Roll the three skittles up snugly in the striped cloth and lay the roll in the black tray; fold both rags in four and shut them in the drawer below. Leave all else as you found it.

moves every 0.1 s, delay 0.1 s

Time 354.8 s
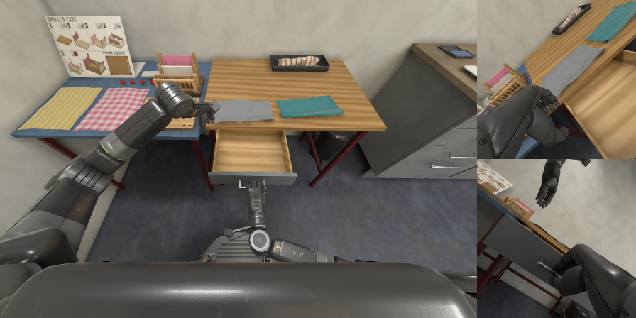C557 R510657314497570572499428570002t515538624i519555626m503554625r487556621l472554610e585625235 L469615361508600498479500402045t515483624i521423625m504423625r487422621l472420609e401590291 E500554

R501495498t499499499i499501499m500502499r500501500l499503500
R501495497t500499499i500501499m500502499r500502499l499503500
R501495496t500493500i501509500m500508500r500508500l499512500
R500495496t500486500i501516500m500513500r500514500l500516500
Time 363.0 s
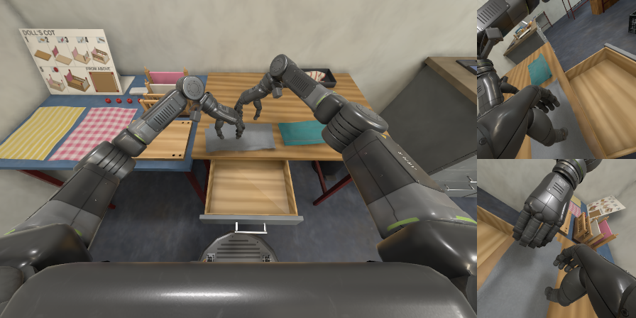C557 R508619379499600494401499511046t515516624i521577625m504577625r487578621l473580609e562567312 L491619352503600494400503494046t515483624i521423625m504423625r487422621l472420609e416587300 E500554

R486511497501497500500 L516512499501500499500
R487512497500497500500 L514513499501500499500
R490513498500497499500 L511513499502500499500
R491514498 L508514499
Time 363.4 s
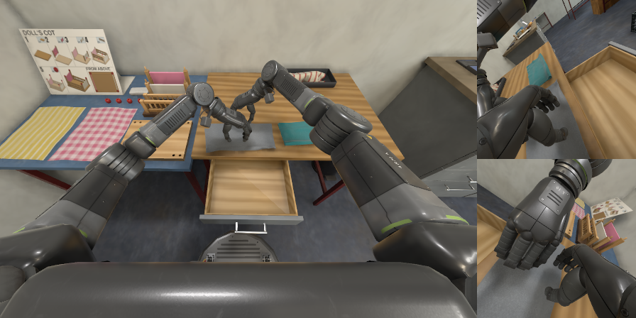C557 R502624378499600495400499507046t515516624i521577625m504577625r487578621l473580609e555569312 L498624352505600495400504494046t515483624i521423625m504423625r487422621l472420609e420589300 E500554

R494515498 L507516499
R496517498500499500500 L505518499
R498516498 L504517499
R499511497 L501515499
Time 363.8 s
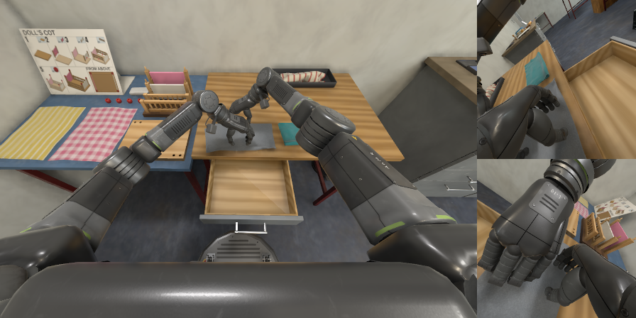C557 R500631379500600494400500505046t515516624i521577625m504577625r487578621l473580609e546569311 L501631353505600496400505494046t515483624i521423625m504423625r487422621l472420609e422592300 E500554

R500506497 L500509499
hold
hold
hold
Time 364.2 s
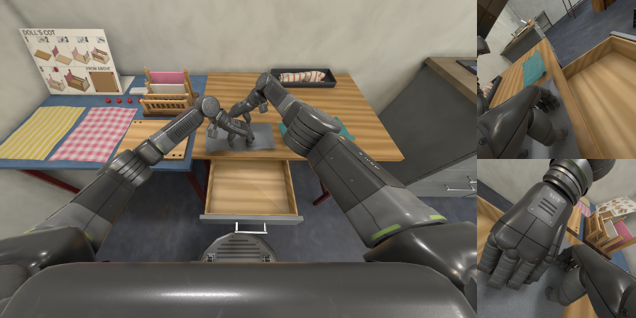C557 R499634378500600495400500504046t515516624i521577625m504577625r487578621l473580609e540568311 L501635353505600496400505494046t515484624i521423625m504423625r487422621l472420609e423594299 E500554

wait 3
L501498499
hold
hold
R501497498e512505500 L500498499
Re523510502 L500497499
Re530515504 Le497505505
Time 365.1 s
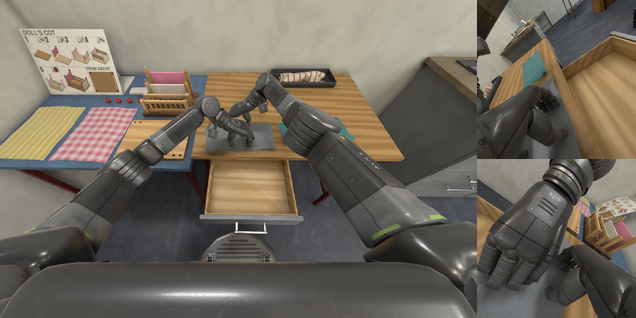C557 R499634378500600495400500504046t515516624i521577625m504577625r487578621l473580609e541569311 L501635353505600496400505494046t515484624i521423625m504423625r487422621l472420609e423594299 E500554

R501498498e528517505 L501498500e496508506
Re526518506 Le495512507
Re523518506 Le496515507
Re521518507 Le495516508
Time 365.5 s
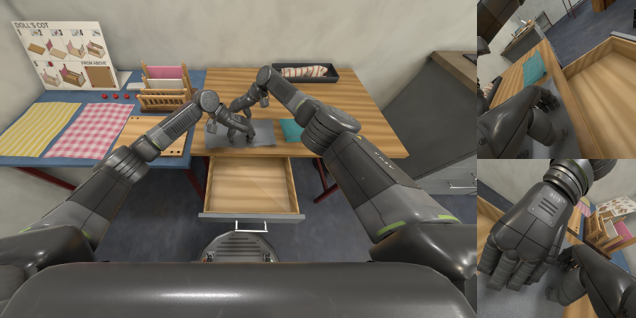C558 R499629376500600494400500504046t515516624i521577625m504577625r487578621l473580609e552570311 L501629351505600496400505494046t515484624i521423625m504423625r487422621l472420609e422592299 E500554

R500498499e517516506 Le496515508
Re513514506 L500499499e497514507
R500499499e509511505 Le498511506
Re505507503 L500500499
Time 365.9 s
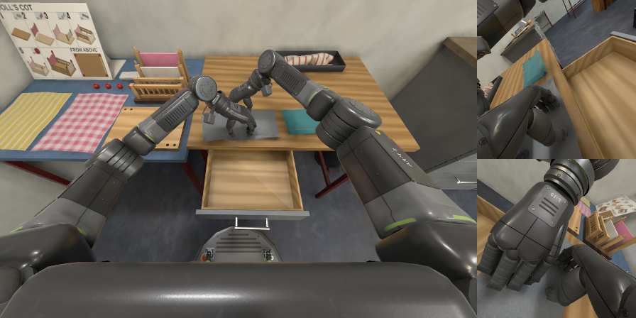C560 R499620372500600494400500504046t515516624i521577625m504577625r487578621l473580609e559567309 L501620347505600496400505494046t515484624i521423625m504423625r487422621l472420609e420589298 E500554

hold
L500499499
hold
R500500498
